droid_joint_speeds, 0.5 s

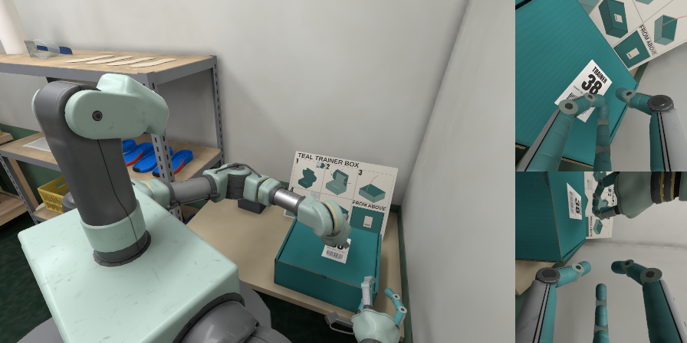R joints -13 8 15 134 65 -50 9, 461 -230 214, 94 34 -6, 20 -42 88, 36, tips 0 -26 146, 23 13 146, -23 13 146. L joints 77 2 -90 89 72 -110 -53, 596 -64 185, 64 5 -77, 76 7 64, 14, tips 0 33 146, 6 1 144, -6 1 145. Torso joints 496. Base. Camera -43 -304 800, 63 59 -51, 68 -74 -1

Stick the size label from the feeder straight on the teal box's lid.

[0.00, 0.00, 0.00, 0.00, 0.00, 0.00, 0.00, 0.75, 0.000, 0.000, 0.000, 0.000, 0.000, 0.000, 0.000, 0.000, 0.000, -0.05, 0.01, 0.03, -0.46, -0.21, 0.51, -0.59, 0.83, 0.000, -0.013, 0.000, 0.014, -0.008, 0.003, -0.018, -0.010, 0.003, 0.000, 0.000, 0.000, 0.000]
